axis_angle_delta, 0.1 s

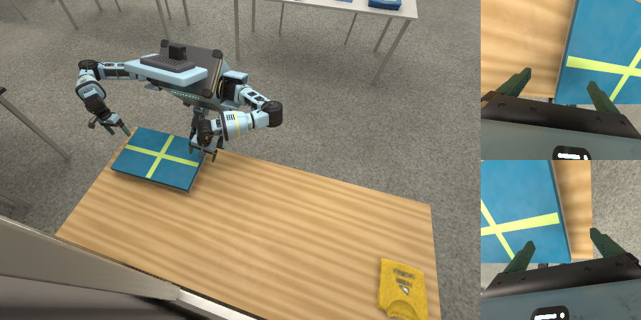R 477 -271 137, 5 22 -97, 4 -97 -22, 107. L 466 214 136, 6 -21 -98, 2 -98 21, 110. Base. Camera 1030 636 1136, -50 -19 -84, -33 94 -2

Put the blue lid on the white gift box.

right position: -2.4 -2.3 1.6; rotation: -0.70 0.13 -0.70 0.7
left position: -2.1 3.1 1.7; rotation: 0.70 0.52 -0.49 1.1
base: 0.0 0.0 0.0
